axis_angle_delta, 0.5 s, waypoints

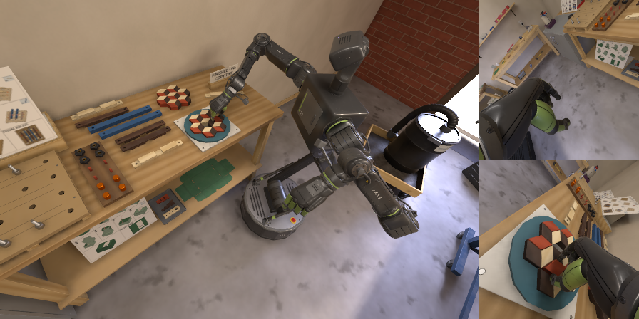R 477 -231 55, 10 -16 -98, 85 52 0, 18, tips 15 24 124, 15 70 125, 6 45 63, -10 43 56, -22 41 51. L 335 430 282, 1 0 -100, -97 -26 -1, 29, tips 14 -16 124, 15 -77 125, 6 -43 74, -10 -41 66, -21 -39 59. Base. Camera 647 678 889, -23 -57 -79, -97 20 14

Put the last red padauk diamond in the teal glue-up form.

right position: 0.0 0.0 0.0; gripper: 2.5; thumb: 0.0 -0.5 0.0; index: 0.0 0.5 0.0; middle: 0.0 -0.1 0.6; ring: 0.0 -0.1 0.4; little: 0.0 -0.1 0.2
left position: 0.0 0.0 0.0; gripper: 2.9; thumb: 0.0 0.1 0.0; index: 0.0 0.0 0.0; middle: 0.0 0.0 -0.1; ring: 0.0 0.0 -0.1; little: -0.1 0.0 -0.1
base: 0.0 0.0 0.0
